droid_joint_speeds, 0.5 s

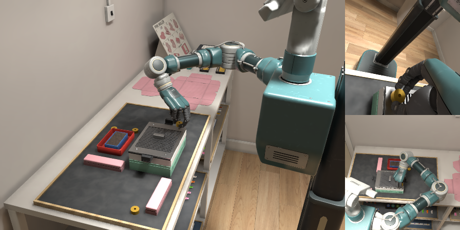R joints 85 45 -89 95 121 -103 -110, 432 -149 124, 0 -1 -100, -96 28 0, 18, tips 16 30 124, 24 63 126, 6 62 125, -10 43 56, -22 42 51. Torso joints 650. Base. Camera 20 855 743, 35 -81 -48, -91 -41 2

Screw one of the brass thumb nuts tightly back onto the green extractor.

[-0.03, -0.01, -0.01, -0.01, -0.03, 0.02, -0.01, 0.97, 0.000, 0.000, 0.000, 0.000, 0.000, 0.000, 0.000, 0.000, 0.000, 0.000, 0.000, 0.000, 0.000, 0.000, 0.000, 0.000, 0.000, 0.000, 0.000]
